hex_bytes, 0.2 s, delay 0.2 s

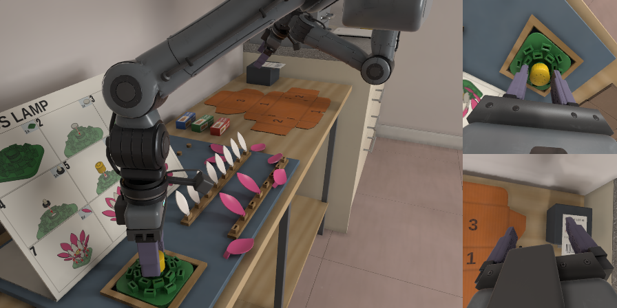R 112 379 1568, -48 79 39, 20 -33 92, 94. L -130 451 502, 0 100 0, 4 0 -100, 43. Base. Camera 512, 0 46 89, 100 0 0

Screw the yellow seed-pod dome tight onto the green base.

8008008008008008000007F98017FE7FF80B7F2AD8800800800
